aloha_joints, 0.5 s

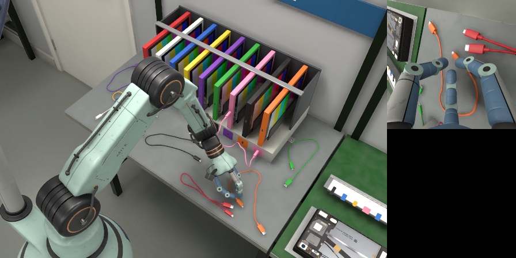R joints 8 45 107 114 -51 154, 403 -245 43, -18 -71 -68, 17 66 -73, 14, tips 0 -15 147, 13 8 147, -13 7 147. Torso joints 281. Base. Camera -185 -526 1205, 48 38 -79, 61 -79 -1
[0.137, 0.785, 1.872, 1.984, -0.899, 2.691, 0.10, 0.000, -0.015, 0.147, 0.013, 0.008, 0.147, -0.013, 0.007, 0.147, 0.281, 0.000, 0.000, 0.000]

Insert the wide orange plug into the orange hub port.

[0.279, 0.731, 1.863, 2.012, -0.869, 2.598, 0.10, 0.000, -0.015, 0.147, 0.013, 0.008, 0.147, -0.013, 0.007, 0.147, 0.281, 0.000, 0.000, 0.000]
